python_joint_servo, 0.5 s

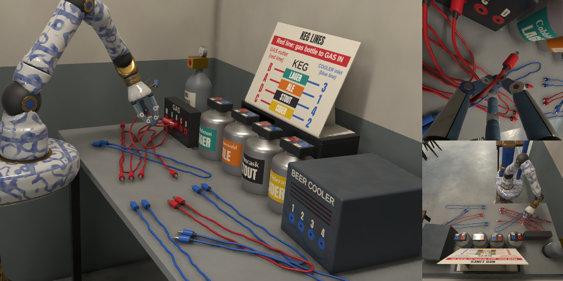R joints -14 30 19 108 127 -48 -10, 530 141 873, 35 -31 -88, -23 -94 24, 0, tips 0 -6 148, 6 4 149, -5 4 149. Torso joints 466. Base. Camera -203 -1610 1478, 46 82 -33, 88 -47 6
arm.servo_j([-0.253, 0.516, 0.335, 1.892, 2.222, -0.830, -0.180])
arm.gripper.move(0.000)
arm.move_thumb(0.000, -0.006, 0.148)
arm.move_index(0.006, 0.004, 0.149)
arm.move_middle(-0.005, 0.004, 0.149)
torso.move(0.466)
base.move(0.000, 0.000, 0.000)

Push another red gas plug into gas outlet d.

arm.servo_j([-0.019, 0.588, 0.682, 1.816, 2.424, -0.844, -1.122])
arm.gripper.move(0.007)
arm.move_thumb(0.000, 0.007, 0.141)
arm.move_index(-0.010, -0.006, 0.139)
arm.move_middle(0.012, -0.007, 0.138)
